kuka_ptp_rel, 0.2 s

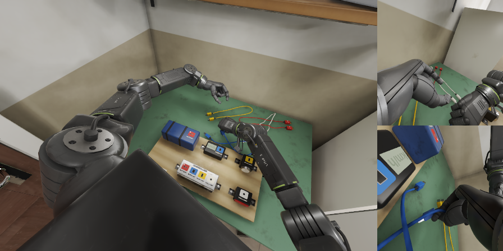R joints 44 -3 -60 62 -122 42 120, 535 184 51, 39 19 -90, -9 98 17, 0, tips 8 43 100, 17 26 98, 5 39 54, -8 36 47, -18 35 43. L joints 57 47 -63 54 144 -67 -27, 583 242 180, -33 -80 -50, -90 42 -9, 15, tips 13 -20 105, 13 -59 105, 5 -36 62, -8 -34 55, -18 -33 49. Torso joints 774. Base. Head 40 53. Camera 112 51 635, 45 39 -80, 65 -76 0

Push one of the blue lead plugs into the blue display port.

R: PTP_REL {A1 1.76, A2 -0.59, A3 -4.70, A4 -5.07, A5 6.57, A6 -4.44, A7 -3.32}
R: SET_thumb({thumb_x 0.5, thumb_y 5.0, thumb_z -2.7})
R: SET_index({index_x 0.1, index_y -4.4, index_z -3.3})
R: SET_middle({middle_x 0.3, middle_y -0.5, middle_z -1.2})
L: PTP_REL {A1 0.07, A2 -0.16, A3 -0.01, A4 -0.33, A5 -0.01, A6 -0.16, A7 -0.07}
L: GRIP(15.4)
